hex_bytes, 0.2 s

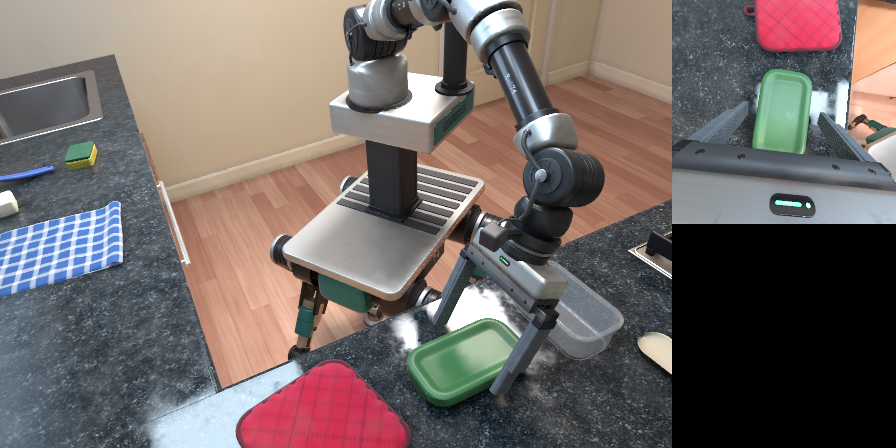R 132 599 479, -40 90 -18, -41 0 91, 128. Camera 638, -6 60 80, 99 10 0

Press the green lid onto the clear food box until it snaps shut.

7DA80384D800800800000
